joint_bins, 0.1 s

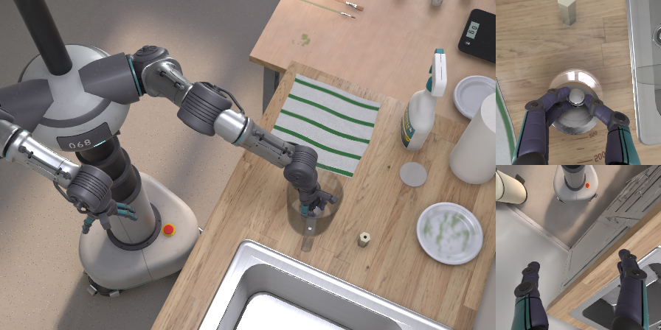R joints 148 -6 41 80 -17 -73 -47, 326 2 176, 0 0 -100, 0 100 0, 83, tips 0 -50 96, 8 49 97, -8 49 97. L joints 124 11 -42 73 41 -44 65, 406 425 62, 26 17 -95, 53 -85 0, 11, tips 0 11 96, 8 -14 97, -8 -9 96. Torso joints 328. Camera 842 112 1355, -41 15 -90, 34 94 0

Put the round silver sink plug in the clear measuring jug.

128 128 128 128 128 128 128 255 128 128 128 128 128 128 128 128 128 125 129 130 128 129 130 127 0 128 128 128 128 128 128 128 128 128 128
